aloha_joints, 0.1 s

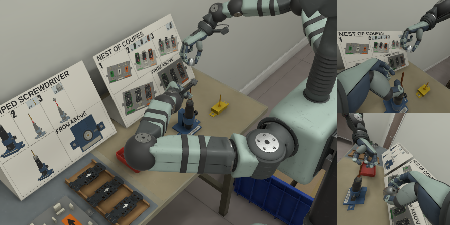R joints 121 34 47 81 11 -45 -59, 560 -95 228, -24 31 -92, 56 82 13, 21, tips 12 22 104, 20 55 105, 5 55 105, -8 37 47. L joints 100 52 72 120 19 10 -19, 481 19 193, -14 -78 -62, -99 17 1, 7, tips 14 -25 91, 15 -54 92, 5 -36 62, -8 -34 56. Torso joints 714. Base. Camera -213 866 1114, 50 -54 -68, -73 -68 1
[1.747, 0.899, 1.264, 2.096, 0.327, 0.169, -0.327, 0.09, 0.014, -0.025, 0.091, 0.015, -0.054, 0.092, 0.005, -0.036, 0.062, -0.008, -0.034, 0.056, 2.105, 0.587, 0.827, 1.406, 0.189, -0.784, -1.033, 0.26, 0.012, 0.022, 0.104, 0.020, 0.055, 0.105, 0.005, 0.055, 0.105, -0.008, 0.037, 0.047, 0.714, 0.000, 0.000, 0.000]

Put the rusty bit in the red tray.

[1.747, 0.899, 1.264, 2.095, 0.327, 0.168, -0.328, 0.10, 0.014, -0.025, 0.091, 0.015, -0.053, 0.092, 0.005, -0.036, 0.063, -0.008, -0.034, 0.056, 2.030, 0.648, 0.857, 1.336, 0.201, -0.746, -0.891, 0.07, 0.013, 0.034, 0.101, 0.019, 0.049, 0.104, 0.005, 0.049, 0.103, -0.008, 0.037, 0.047, 0.714, 0.000, 0.000, 0.000]
